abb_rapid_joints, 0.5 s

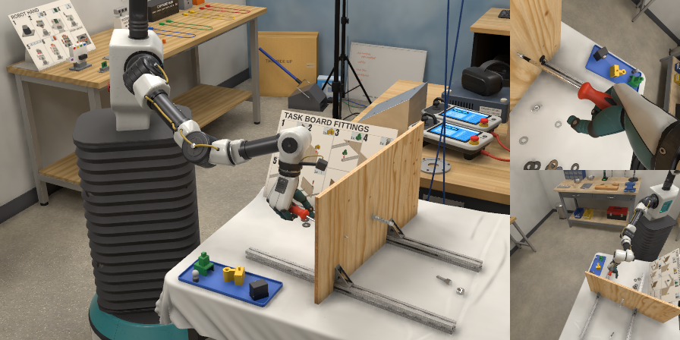R joints 45 48 60 24 -113 112, 438 -635 873, 31 27 -91, -69 -60 -41, 0, tips 53 18 120, 18 30 101, 6 34 68, -10 35 62, -23 37 55. Torso joints 275. Base. Camera 180 -2319 1853, 8 90 -44, 99 -11 -3
MoveAbsJ [45.5,47.9,60.4,24.0,-113.2,111.7], vmax, fine, tool0;
g_MoveTo 0.0;
Set_thumb [52.7,18.3,120.0];
Set_index [17.5,29.5,101.0];
Set_middle [5.8,34.3,67.7];
Set_ring [-9.9,34.5,62.0];
Set_little [-22.5,37.2,55.1];
Set_torso [274.9];
Set_base [0.0,0.0,0.0];

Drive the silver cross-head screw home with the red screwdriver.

MoveAbsJ [44.5,53.1,60.1,41.8,-110.7,117.5], vmax, fine, tool0;
g_MoveTo 0.5;
Set_thumb [52.2,17.9,120.2];
Set_index [17.5,28.5,98.8];
Set_middle [5.8,36.2,64.8];
Set_ring [-8.7,37.8,57.6];
Set_little [-19.6,39.5,51.5];
